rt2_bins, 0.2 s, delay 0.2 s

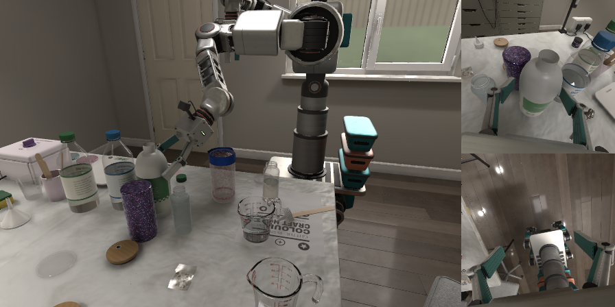R 418 25 361, 0 0 -100, 0 -100 0, 144. L 418 746 139, 46 68 -58, 83 -56 0, 100. Camera 12 1348 473, 28 -88 -39, -95 -30 -2

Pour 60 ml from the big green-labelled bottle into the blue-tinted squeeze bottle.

0 128 128 128 128 128 128 0 129 130 126 128 128 128 77
